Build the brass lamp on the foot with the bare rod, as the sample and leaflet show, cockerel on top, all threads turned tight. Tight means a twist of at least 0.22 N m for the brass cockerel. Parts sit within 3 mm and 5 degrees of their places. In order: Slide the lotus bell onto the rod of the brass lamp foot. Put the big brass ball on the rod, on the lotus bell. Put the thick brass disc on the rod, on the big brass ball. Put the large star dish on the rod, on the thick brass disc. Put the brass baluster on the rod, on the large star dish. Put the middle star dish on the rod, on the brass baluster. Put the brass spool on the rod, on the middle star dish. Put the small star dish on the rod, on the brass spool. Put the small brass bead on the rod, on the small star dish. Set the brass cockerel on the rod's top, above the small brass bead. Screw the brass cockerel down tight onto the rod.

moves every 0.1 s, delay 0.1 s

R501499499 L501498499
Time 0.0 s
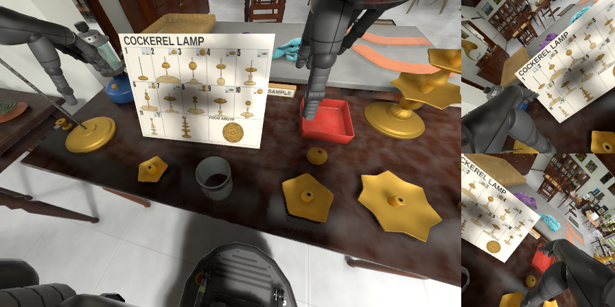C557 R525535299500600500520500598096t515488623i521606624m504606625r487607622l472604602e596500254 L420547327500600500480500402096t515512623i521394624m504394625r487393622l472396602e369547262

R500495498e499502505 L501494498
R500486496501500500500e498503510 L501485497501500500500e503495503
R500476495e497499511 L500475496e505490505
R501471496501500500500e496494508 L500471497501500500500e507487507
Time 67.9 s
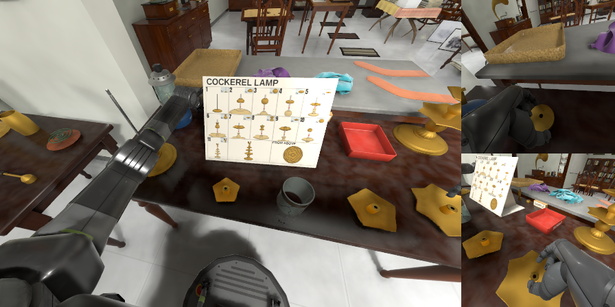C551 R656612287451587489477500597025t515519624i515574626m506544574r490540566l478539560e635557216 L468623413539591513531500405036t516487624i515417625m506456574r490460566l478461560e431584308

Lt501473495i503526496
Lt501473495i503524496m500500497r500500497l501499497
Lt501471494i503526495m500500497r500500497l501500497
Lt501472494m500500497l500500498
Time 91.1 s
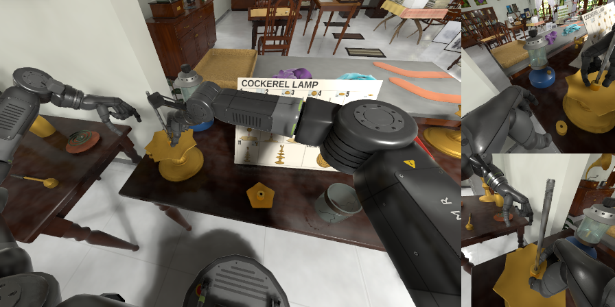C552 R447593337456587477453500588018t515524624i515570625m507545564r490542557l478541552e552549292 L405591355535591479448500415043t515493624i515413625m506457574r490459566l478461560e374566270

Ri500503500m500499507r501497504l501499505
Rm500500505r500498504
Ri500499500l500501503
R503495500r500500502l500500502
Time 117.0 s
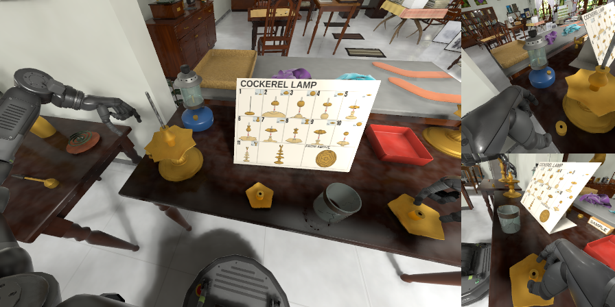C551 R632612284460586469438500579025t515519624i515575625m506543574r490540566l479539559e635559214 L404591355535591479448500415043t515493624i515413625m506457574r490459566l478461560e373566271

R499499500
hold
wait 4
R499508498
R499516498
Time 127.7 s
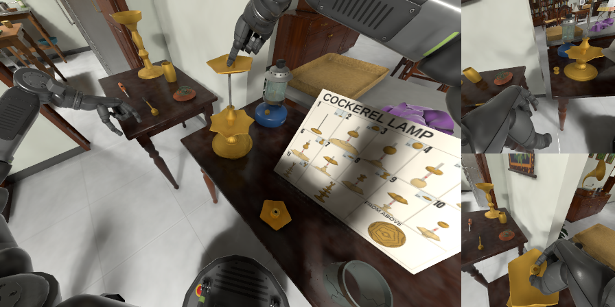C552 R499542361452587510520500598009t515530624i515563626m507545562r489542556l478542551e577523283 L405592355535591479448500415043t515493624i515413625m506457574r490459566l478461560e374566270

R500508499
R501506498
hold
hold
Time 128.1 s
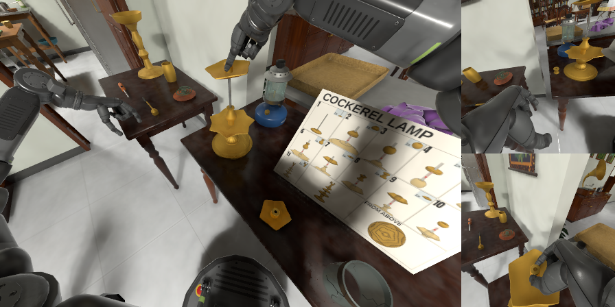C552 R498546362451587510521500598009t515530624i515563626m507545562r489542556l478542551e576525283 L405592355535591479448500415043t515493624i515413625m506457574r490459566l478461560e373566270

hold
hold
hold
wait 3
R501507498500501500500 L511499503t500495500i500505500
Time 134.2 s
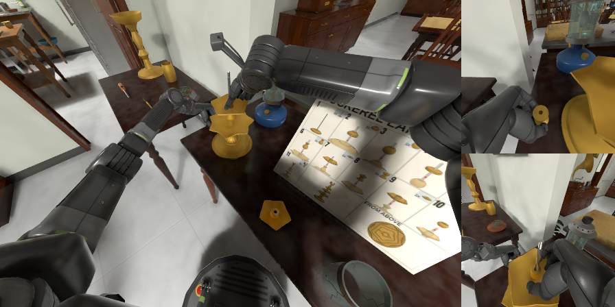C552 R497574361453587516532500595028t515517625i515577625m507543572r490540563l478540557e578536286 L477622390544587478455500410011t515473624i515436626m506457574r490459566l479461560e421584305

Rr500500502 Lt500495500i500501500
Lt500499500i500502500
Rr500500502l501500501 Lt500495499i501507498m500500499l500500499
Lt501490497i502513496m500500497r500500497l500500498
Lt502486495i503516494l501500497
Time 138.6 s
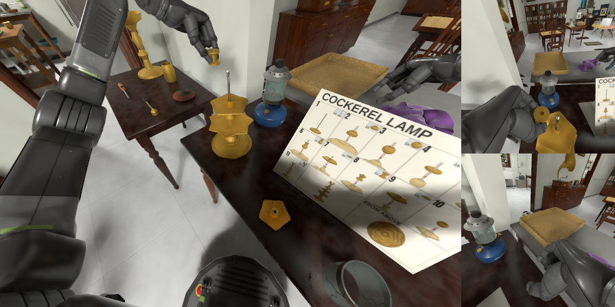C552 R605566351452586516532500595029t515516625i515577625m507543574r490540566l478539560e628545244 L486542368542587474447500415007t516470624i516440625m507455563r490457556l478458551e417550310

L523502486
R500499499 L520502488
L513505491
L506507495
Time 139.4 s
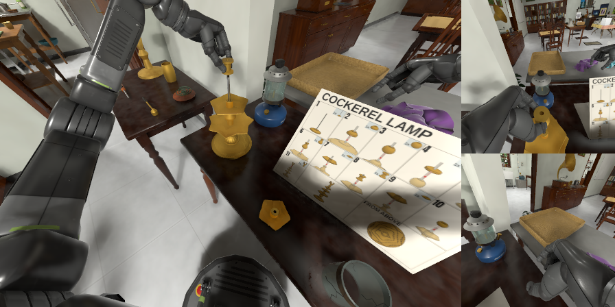C552 R605566351452586516532500595029t515516625i515577625m507543574r490540566l478539560e628545244 L495547363542587474447500415007t516470624i516440625m507455563r490457556l478458551e418554311

hold
L499510499
L499522499
L498534500
L498537500e489521494
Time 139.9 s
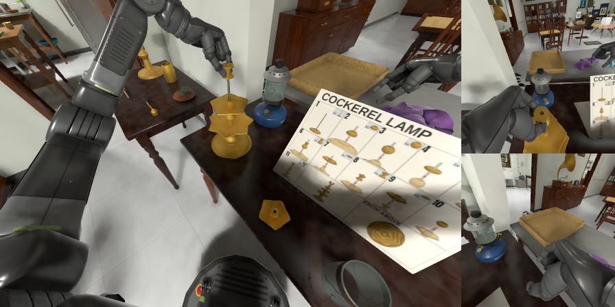C551 R605566351452586516532500595029t515516625i515577625m507543574r490540566l478539560e627545244 L495551363542587474447500415007t516470624i516440626m507455563r490457556l478458551e417557310

L499536499
L499529498
L499521499
L499514499
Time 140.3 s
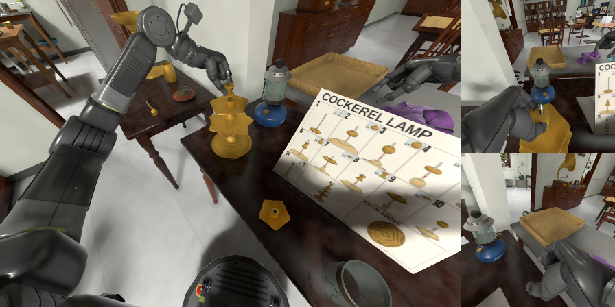C552 R605566351452586516532500595029t515516625i515577625m507543574r490540566l478539560e628545244 L495564363542587474447500415007t516470624i516440625m507455563r490457556l478458551e413565308

L499506499
L499501499
hold
hold
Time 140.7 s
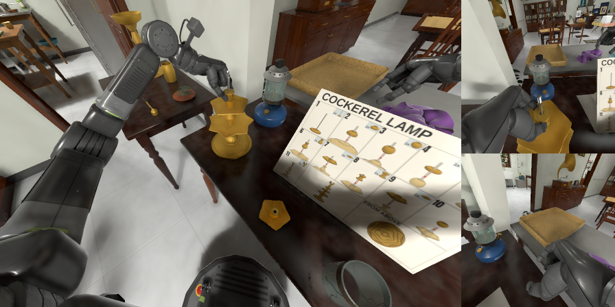C552 R605566351452586516532500595029t515516625i515577625m507543574r490540566l478539560e628545244 L495569363543587474447500415007t516470624i516440626m507455563r490457556l478458551e413567307

Lt501493498i501507498
Lt500499500i500500501
Lt500501500i500499500
Lt500502500i500499500
Lt500502500i500498499
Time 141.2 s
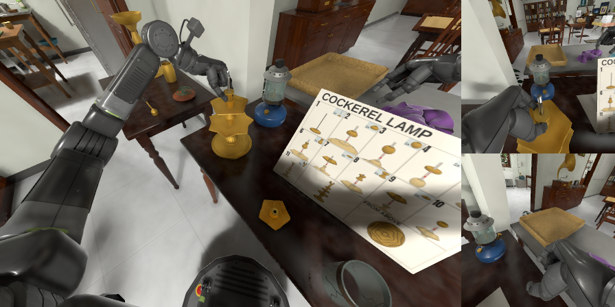C552 R605566351452586516532500595029t515516625i515577625m507543574r490540566l478539560e628545244 L495569363542587474447500415009t516471625i515439626m507455563r490457556l478458551e413567307

Lt500503500i499497500
L499499499t500508500i500490500m500501504r500501502l500502502
Lt500512500i500486500r500502506l500501503
Li500488500m500502505r500501505l501502506
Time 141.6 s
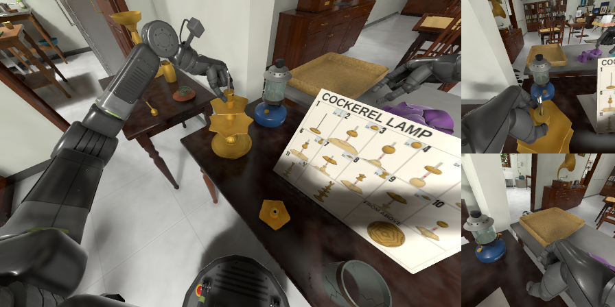C552 R605566351452586516532500595029t515516625i515577625m507543574r490540566l478539560e628545244 L495569363542587474447500415018t515477625i515432626m507456565r490458557l478459552e413567307

Lt500505500m500500506
Lm500500506r500500502l500500503
Lm500499505r500500502l500500502
Lr500500502l500500502
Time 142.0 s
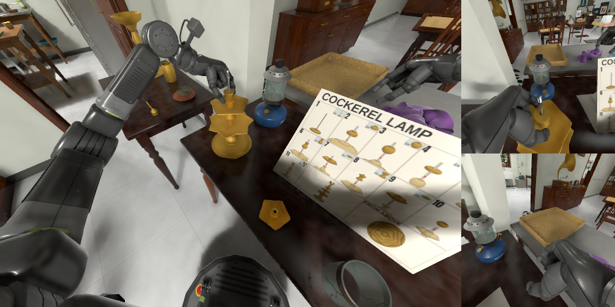C552 R605566351452586516532500595029t515516625i515577625m507543574r490540566l478539560e628545244 L495569363542587474447500415029t515484624i515423626m507457572r490459563l478460558e413567307

Lr500500502
R503500495 L497495500
R510504488500499499500 L492487503r500501501
R520508480500498499500 L484480508r500501501
R528512474500497498500 L475477514
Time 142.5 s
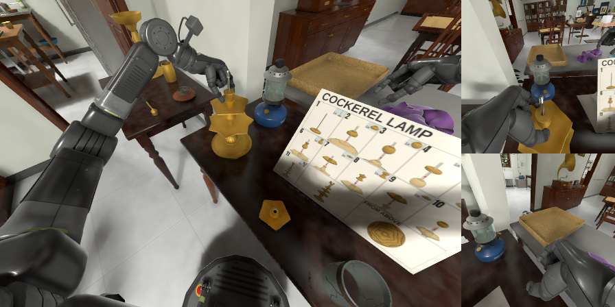C552 R607567349453587516532500595029t515516625i515577625m507543574r490540566l478539560e628546242 L494568364542587474447500415029t515484625i515423626m507456574r490459565l478461559e413566307

R534516470500496498500 L470478506r500500501
R537519470499496498500 L469480486500501500500
R539521470499496498500 L476486464500502500500
R539522470499496498500 L486496449500503500500
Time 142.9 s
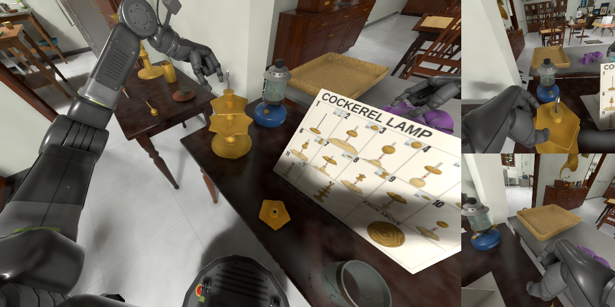C552 R617572340454588514528500596029t515516625i515577625m507543574r490540566l478539560e632550232 L485560367543587474447500415029t515484625i515423626m507456574r490460566l478461559e409562306

R539524470500496498500 L499506443499504500500e471510481
R538527472500496498500 L509514444499505500500
R536529472499496498500 L517520447499506500500
R532531472499496498500 L522526451499506500500
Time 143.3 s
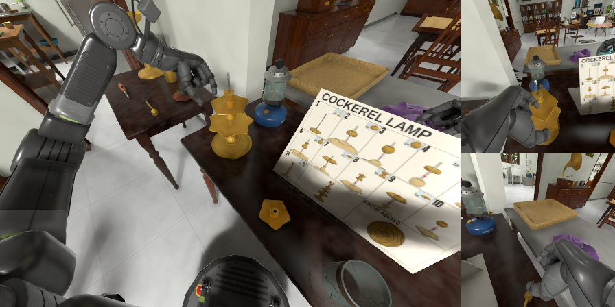C551 R635583328456589510522500598029t515516625i515577625m507543574r490540566l478539560e634553224 L482561345541587472443501418029t515484625i515423626m507456574r490460566l478461559e398566300

R528535471499496498500 L526529455500506500500
R523539470500496498500 L529531457500507500500
R515540472500496498500e502504485 L531532460500508500500
R507539478500496498500 L532533462499509500500
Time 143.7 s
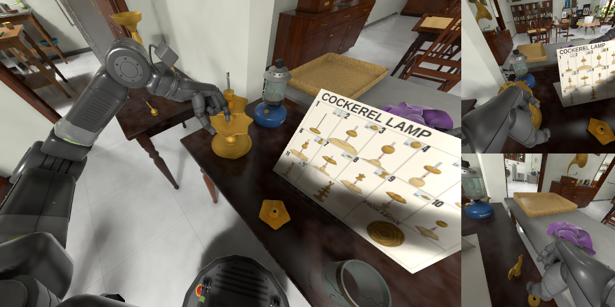C551 R647597317457590507516500599029t515516625i515577625m507543574r490540566l478539560e635557217 L491572327538587469437500422029t515484625i515423626m507456574r490460566l478461559e396572297

R502534486500497498500 L532533464499509500500
R499528494 L532533465500509499500
R499517499500499499500 L533534464500510499500
R498507500 L532534464500510500500
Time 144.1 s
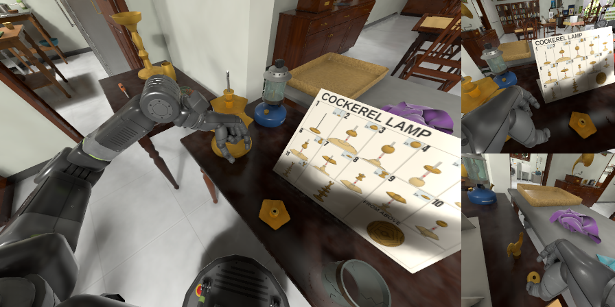C551 R649611310459591505512500599029t515516625i515577625m507543574r490540566l478539560e635558214 L504585313534587464428500430029t515484625i515423626m507456574r490460566l478460559e401580298

L532534464500510500500
L531534463500510500500
L529533464500510499500
L525532468500510500500
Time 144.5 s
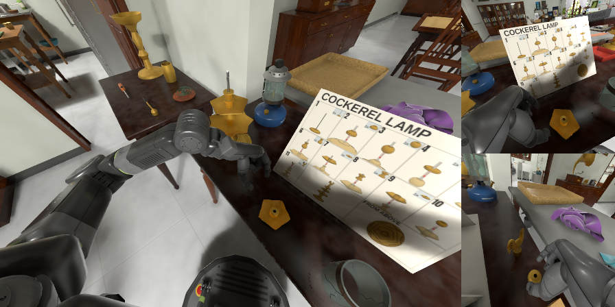C551 R649614311459591505512500599029t515516625i515577625m507543574r490540566l478539560e635559214 L517599299529587460419500441029t515484625i515423626m507456574r490460566l478460559e411589299

L521529475500509500500
L515524483500506500500
L509516490500504499500
L503507496
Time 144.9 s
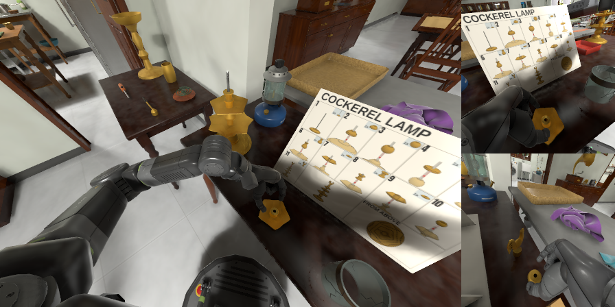C551 R648614311459591505512500599029t515516625i515577625m507543574r490540566l478539560e635559214 L525609289524587456413499451029t515484625i515423626m507456574r490460566l478460559e418597298

hold
hold
hold
hold
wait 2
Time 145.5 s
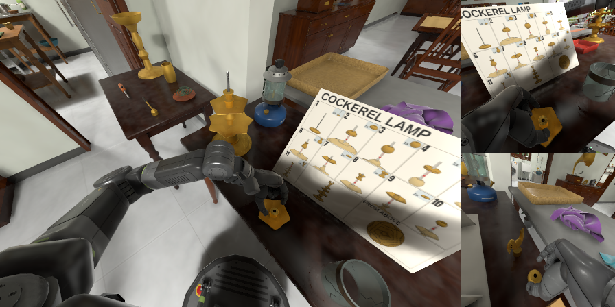C551 R648614311459591505512500599029t515516625i515577625m507543574r490540566l478539560e635559214 L527613288524587456412500453029t515484625i515423626m507456574r490460566l478460559e419598297

L499499500
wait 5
L500508498t500498500i500503500
L502516497t500494499i501508499r500500499l501500499
L502520497t500498500i500502500r500501500l501500500
L501517497t500498500r500501500
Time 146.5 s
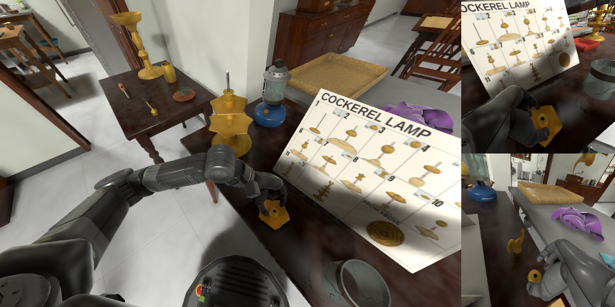C551 R648614311459591505512500599029t515516625i515577625m507543574r490540566l478539560e635559214 L527616288524587456412500453026t515482624i515426626m507456574r490460566l479461559e419599296

L499510498r500500501
L499504499
hold
hold
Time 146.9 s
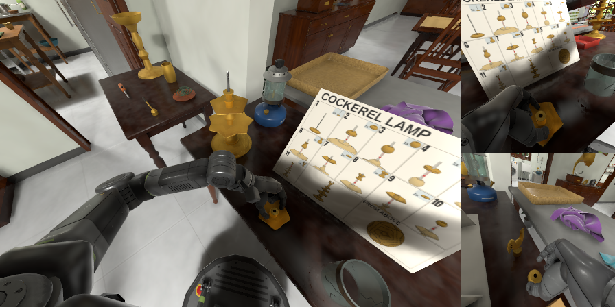C551 R648614311459591505512500599029t515516625i515577625m507543574r490540566l478539560e635559214 L528621287524587456412500453024t516481624i515426626m507456574r490460566l479461559e419602294

hold
Lt500495500i500507499
hold
Lt500495500i500506500
Lt500496500i500504500
Lt499496500i500504500
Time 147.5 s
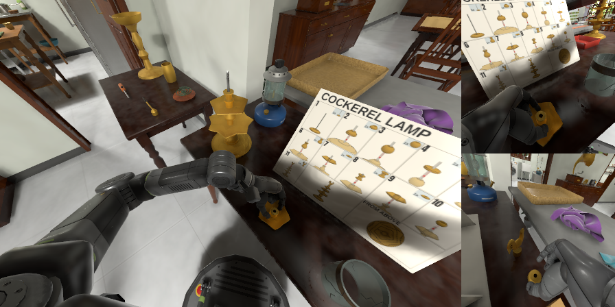C551 R648614311459591505512500599029t515516625i515577625m507543574r490540566l478539560e635559214 L528621287524587456412500453017t516476624i515432625m507456574r490460567l479460559e419602294

Lt499496500i500505500
Lt499496500i500505500
Lt500495500i499500500
Lt501496499i501505499r500500499
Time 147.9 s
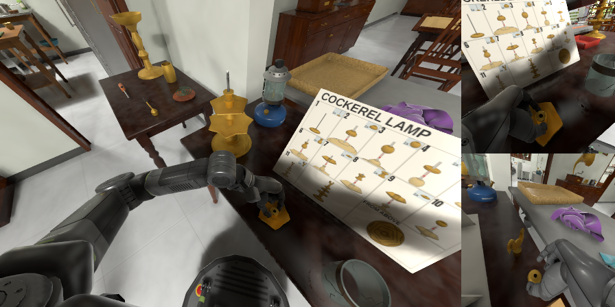C551 R648614311459591505512500599029t515516625i515577625m507543574r490540566l478539560e635559214 L528620287524587456412500453011t515472625i515436626m507456574r490460567l479460559e419602294

Lt501489497i502512496m500500498r500500497l500500498
Lt502483494i504520493m500500497
Lt501481494i503520493m500500497r500500497l500500497
Lt502481494i503520493m500500497r500500497
Lm500500497r500500497l501500498
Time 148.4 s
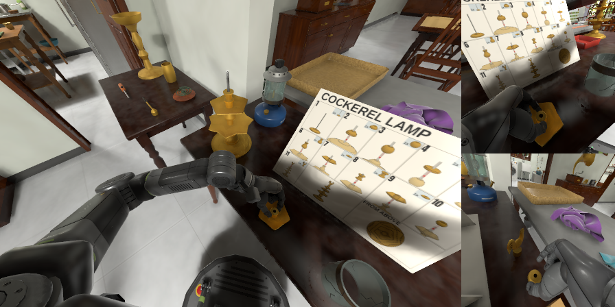C551 R648614311459591505512500599029t515516625i515577625m507543574r490540566l478539560e635559214 L528621287524587456412500453008t515470624i516437625m507456571r490460564l479460557e419602294

L498494500m500500497r500500497l501499498e500494504
L498486500500499500500m500500497r500500497l500499498
L496476504500498500500
L493467510500497500500m500500497r500499497l500500498
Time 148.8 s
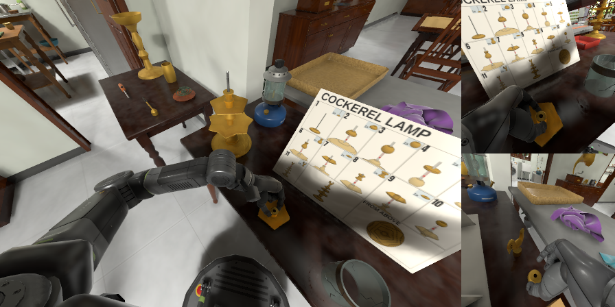C551 R648614311459591505512500599029t515516625i515577625m507543574r490540566l478539560e635559214 L527619287524587456412500452008t515470624i516437625m507456567r490460560l479460554e418600295

L488460518500496500500
L484456525500495500500t503480493m500500497l500499498
L481455529500494500500
L481454531500494500500m500499498r499499499l500499499
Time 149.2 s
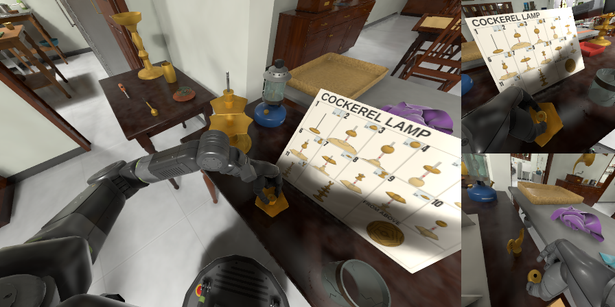C551 R648614311459591505512500599029t515516625i515577625m507543574r490540566l478539560e635559214 L524605294526587457415500448008t515470624i516437625m507456564r490459557l479459552e416593300

L481454530500494500500
L481453530500494500500
L481452530500493500500t503481494r500498499
L482452529500493500500
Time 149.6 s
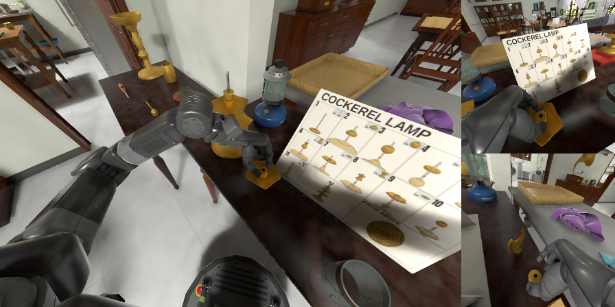C551 R648614311459591505512500599029t515516625i515577625m507543574r490540566l478539560e635559214 L517587306529587460420500441008t515470624i516437625m507455562r490458556l478458551e413583303

L483453528500493500500
L483452529500493500500
L483451529500493500500
L483451529501493500500
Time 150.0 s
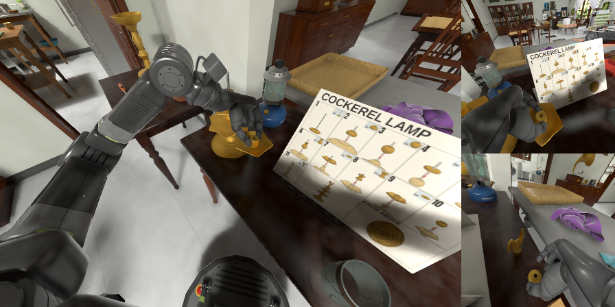C551 R648614310459591505512500599029t515516625i515577625m507543574r490540566l478539560e635559214 L510569317533587463426499433009t515470624i516437625m507455562r490457556l478458551e412572306

L484452530501493500500
L484454532500493500500
L483457534500493500500
L483461537500493500500
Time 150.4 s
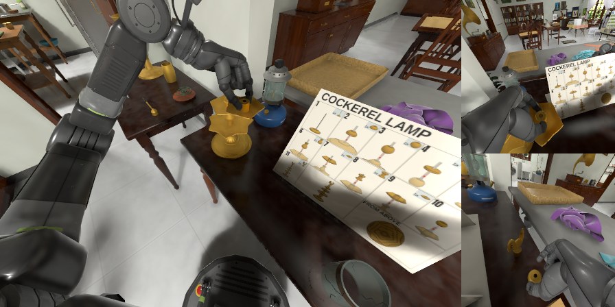C551 R649614310459591505512500599029t515516625i515577625m507543574r490540566l478539560e635559214 L505551330536587466432500426009t515470624i516437625m507455562r490457556l478458551e414561309

L482467542501492500500
L481475547501492500500e508476503
L482486548501492500500
L484497545500493499500
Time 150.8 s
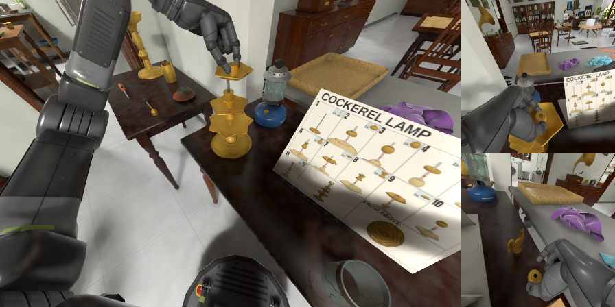C551 R649614310459591505512500599029t515516625i515577625m507543574r490540566l478539560e635559214 L498538346539587470440500420009t515470624i516437625m507455562r490457556l478458551e417551310

L490507536500494499500
L496514523501496500500
L500513510501497500500
L500507503
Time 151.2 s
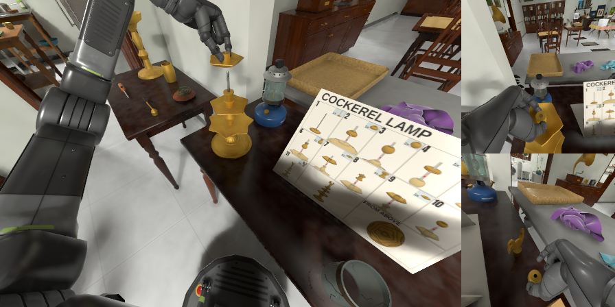C551 R649614310459591505512500599029t515516625i515577625m507543574r490540566l478539560e635559214 L494540361542586473446500416009t515470624i516437625m507455562r490457556l478458551e419549311

hold
hold
hold
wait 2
L499499498
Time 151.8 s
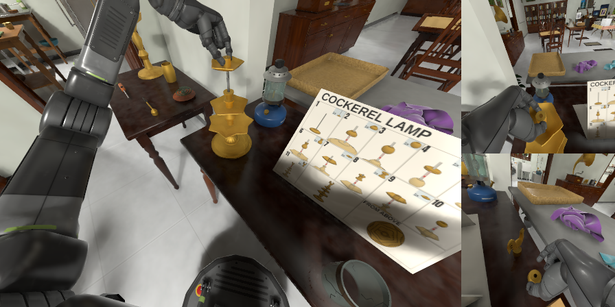C551 R649614310459591505512500599029t515516625i515577625m507543574r490540566l478539560e635559214 L495542362543587474448500415009t515470624i516437625m507455562r490457556l478458551e419551311

hold
L498498498
hold
hold
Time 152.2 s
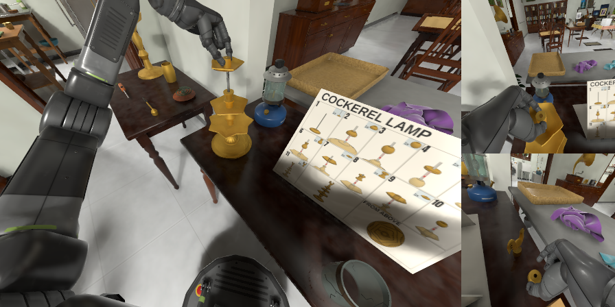C551 R649614310459591505512500599029t515516625i515577625m507543574r490540566l478539560e635559214 L495542362543587474448500415009t515470624i516437625m507455562r490457556l478458551e419551311

hold
L500503500
L500507501
L500509502
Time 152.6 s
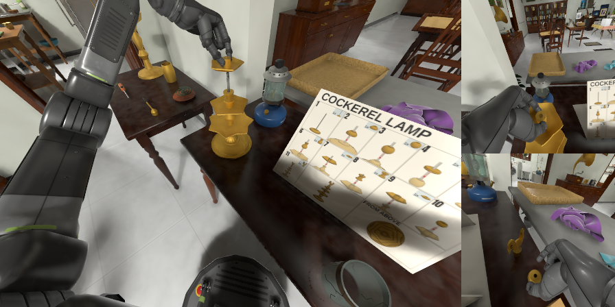C551 R649614310459591505512500599029t515516625i515577625m507543574r490540566l478539560e635559214 L495543362543587474448500415009t515470624i516437625m507455562r490457556l478458551e419551311

L499506501
L499503499
hold
L498499499
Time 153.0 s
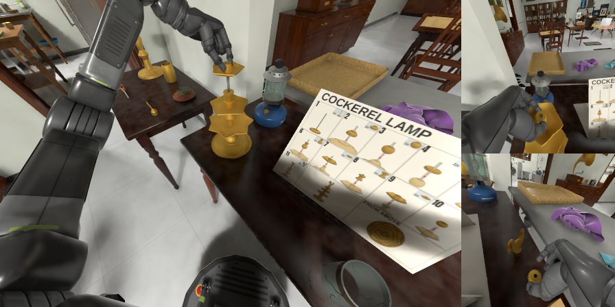C551 R649614310459591505512500599029t515516625i515577625m507543574r490540566l478539560e635559214 L495546363543587474448500415009t515470624i516437625m507455562r490457556l478458551e418553311

hold
hold
hold
R501509499 L498505499500496500500
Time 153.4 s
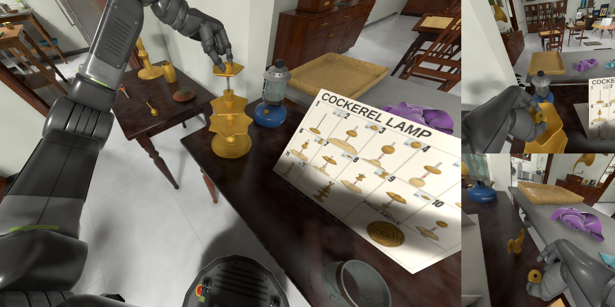C551 R649614310459591505512500599029t515516625i515577625m507543574r490540566l478539560e635559214 L495546363543587474448500415009t515470624i516437625m507455562r490457556l478458551e418553311

R503519498 L498511498500491500500
R503524498 L498519498500486500500t504481494
R501519499 L498521498500485500500
R499511499 L498521498500486500500
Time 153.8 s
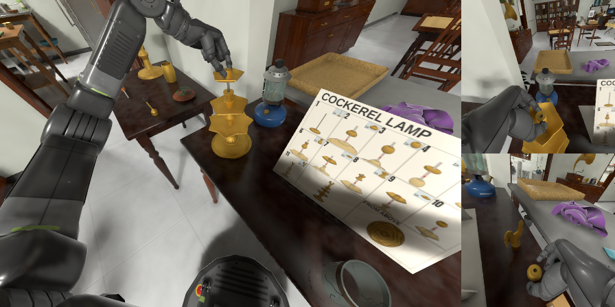C551 R650621310459591505512500599029t515516625i515577625m507543574r490540566l478539560e635561215 L495551363545587480459500409009t516470624i516437625m507455562r490457556l478458551e415556310

L498517498500488500500
L498513498e492505496
L499511499500496500500
L499505499
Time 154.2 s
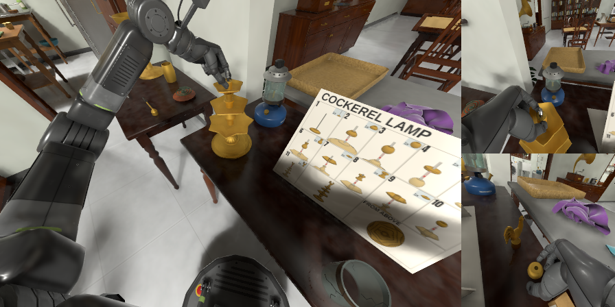C551 R650623310459591505512500599029t515516625i515577625m507543574r490540566l478539560e635562216 L495559363548587486472500404009t516470624i516437625m507455562r490457556l478458551e411561308

hold
L498499499
Rt499501499
hold
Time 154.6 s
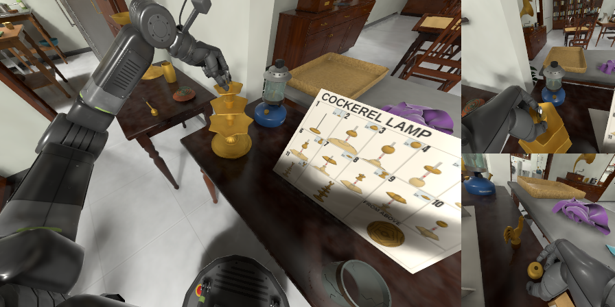C551 R650623310459591505512500599029t515516625i515577625m507543574r490540566l478539560e635562216 L495560363548587487473500404009t516470624i516437625m507455562r490457556l478458551e410561307

Rt499505500i500495500 Lt501490497i501510497
Rt500504500 L499499499t500499500i500501500
Rt500504500i500495500 Lt500501500i500499500
Rt500504500i500496500 Lt500501500i500498500
